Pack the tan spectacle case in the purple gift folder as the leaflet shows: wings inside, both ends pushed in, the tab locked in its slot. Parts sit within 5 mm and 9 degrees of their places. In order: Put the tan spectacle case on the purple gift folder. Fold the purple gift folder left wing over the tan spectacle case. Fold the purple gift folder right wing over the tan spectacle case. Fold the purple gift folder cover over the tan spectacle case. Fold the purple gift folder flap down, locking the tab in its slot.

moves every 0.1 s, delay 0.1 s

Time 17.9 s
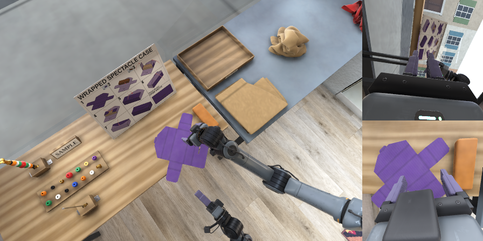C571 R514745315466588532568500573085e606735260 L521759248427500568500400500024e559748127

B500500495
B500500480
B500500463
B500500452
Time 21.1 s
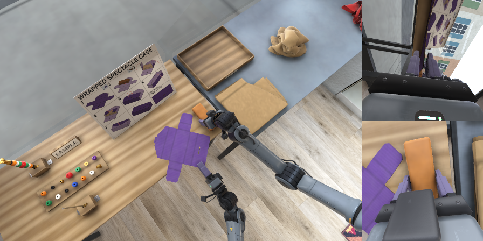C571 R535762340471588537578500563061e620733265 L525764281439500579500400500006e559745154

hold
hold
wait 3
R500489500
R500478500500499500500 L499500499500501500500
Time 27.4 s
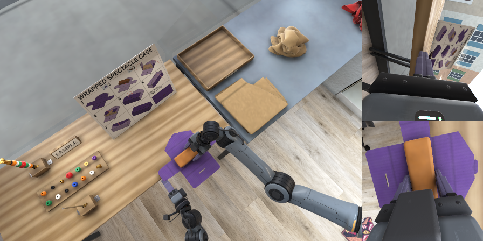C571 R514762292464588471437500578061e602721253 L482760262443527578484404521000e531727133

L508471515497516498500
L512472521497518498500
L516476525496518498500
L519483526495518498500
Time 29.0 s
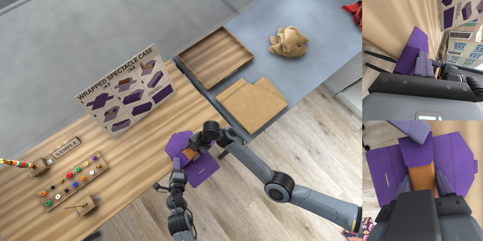C571 R514762293464588471437500578061e601721253 L497753285497545589521413545000e529705155

hold
R501500499
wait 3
R500500500500500500519 L497504497
L496504496
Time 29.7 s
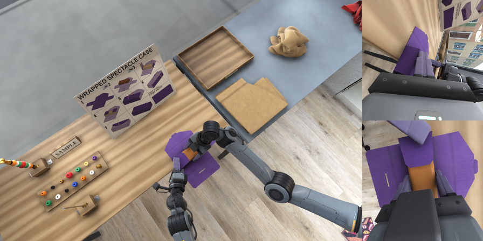C571 R514762293464588471437500578061e601721253 L497753285497545589521413544000e529705155

L496504496
R500498499
R501485499
R501474499
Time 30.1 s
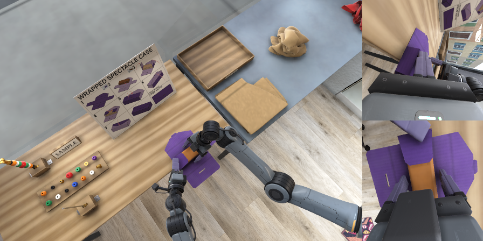C571 R514759292464588471437500578080e601721252 L496753284497545589521413544000e529705154

R500480499e496490502
R500494499e500491510
Re502491513
Re503491514
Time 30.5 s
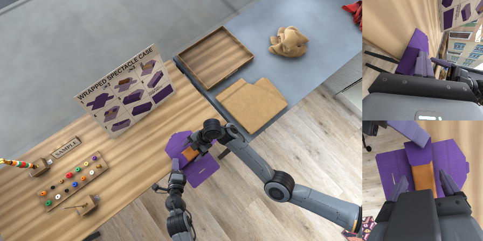C571 R514754292464589471437500578080e600717255 L496753284497545589521413545000e529705154

Re503489516
Re504488517
R504499501500502502460e504498508
R512499503500509506460
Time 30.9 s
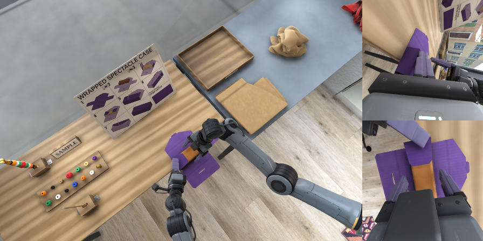C571 R515753293462588472438499579080e602713260 L496753284497545589521413545000e529705154

R520500504500514509460
R523500505500515510460
R523500506500516510460
R522500506501516509460
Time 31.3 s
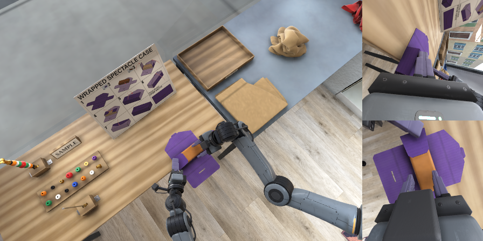C571 R524753295444581483459490591040e601725245 L496753284497545589521413545000e529705154

R522501505501516509460
R523500505501516509500
R523500506501515509500 L500504499
R521500506501515510500
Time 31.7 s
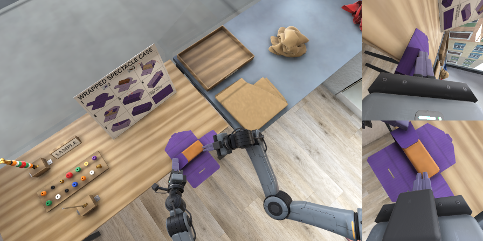C571 R533752298431573500484485597000e604735234 L496753284497545589521413545000e529705154

R521500506500516510500
R522500505500516510500
R521499505501515510500e552540491
R521499505501515510500e560538494
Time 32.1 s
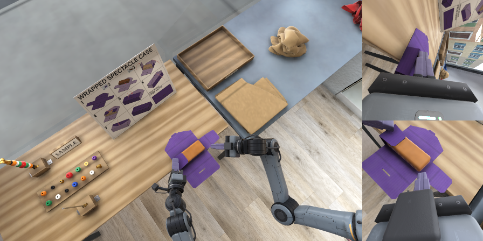C571 R543752300423562518510483598000e623752229 L496753284497545589521413545000e529705154

R520501505501515510500
R520503505501516510500
R518507505501516511500
R517512505502516511500
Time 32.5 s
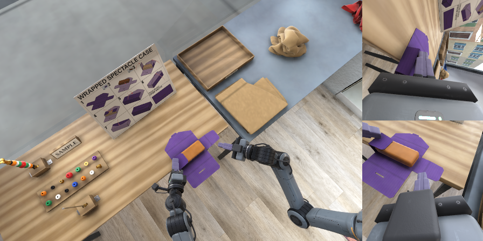C571 R551753303421550537535486593000e646763222 L496753284497545589521413545000e529705154

R514516504502516510500
R511520503501516510500
R508522504501517510500
R505523505501517509500e507500479
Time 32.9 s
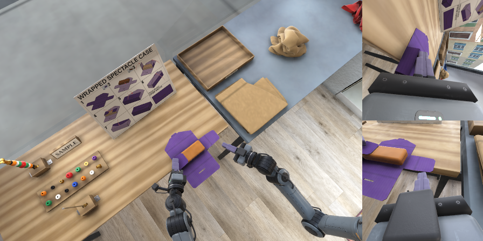C571 R556761304426537556557492581000e658765212 L496753284497545589521413545000e529705154

R501522507501517509500e502499488
R496519509502516509500e496499497
R494515508502513507500e494500503
R497507504501507504500e496500503
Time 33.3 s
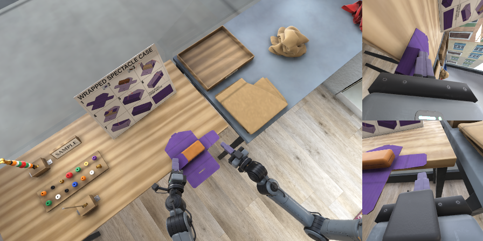C571 R554769308436526572575499566000e658765210 L496753284497545589521413545000e529705154

Re498500501
hold
hold
R494500508
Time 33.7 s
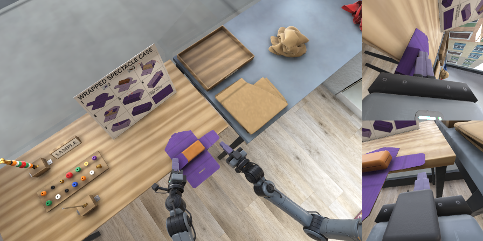C571 R554769308437525574576500565000e657765210 L496753284497545589521413545000e529705154

R489501515
R489500515
R492498511
R496489506499497499500
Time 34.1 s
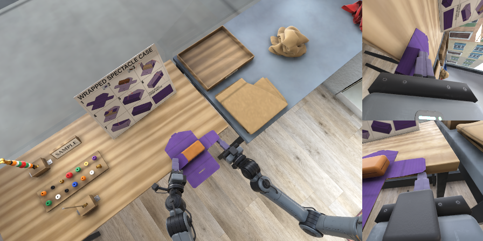C571 R550768314437525574576500565000e652765215 L496753284497545589521413545000e529705154

R498479502498492498500
R497473498496489496500
R494472495494487494500
R488474494493487492500
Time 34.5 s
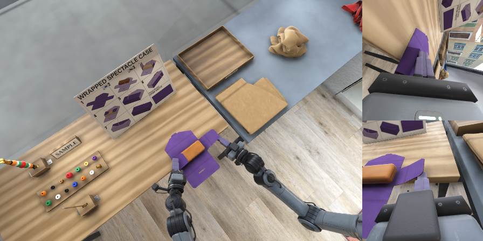C571 R548758313429533562565500576000e653765222 L496753284497545589521413545000e529705154

R483476493492488490500
R476479492491490488500
R470481490491491487500
R467485488491494486500
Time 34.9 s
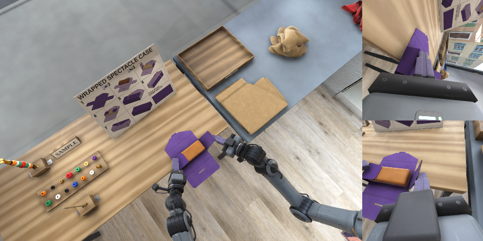C571 R538748310428552545552500585000e639760233 L496753284497545589521413545000e529705154

R466490487490498485500
R469498489490503484500
R473505492491506485500
R478511495491508487500
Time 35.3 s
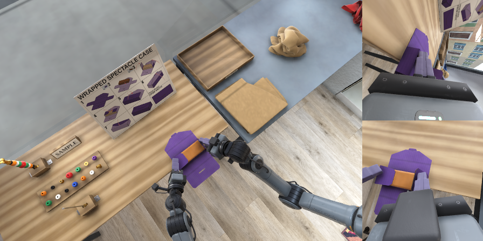C571 R524747306443573537555500584000e626749247 L496753284497545589521413545000e529705154

R482513497491509488500
R487514500491511488500
R491513502490511489500
R495511502490511490500
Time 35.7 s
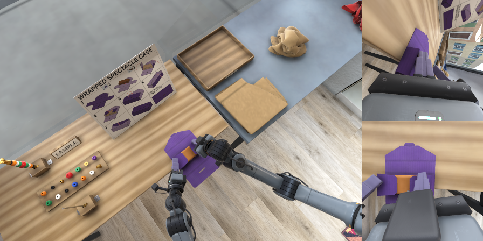C571 R517752306464587533567500574000e615737254 L496753284497545589521413545000e529705154

R498509501489511490540
R500506501489510490540
R500504500489508490540
R496503496491504493540
